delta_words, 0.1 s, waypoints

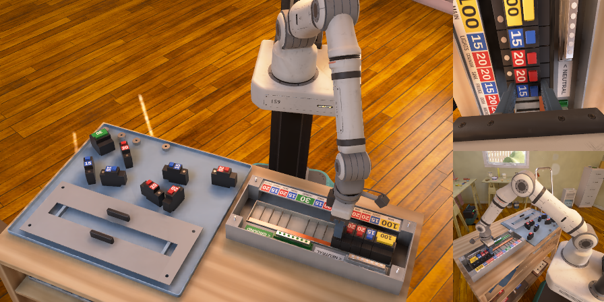R 282 1130 919, 0 100 0, -39 -1 -92, 39. Base. Camera 2003, -1 68 73, 100 2 0

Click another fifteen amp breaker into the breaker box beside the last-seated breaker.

R down 21 tipaway 1 cw 1 close 39 B499500500
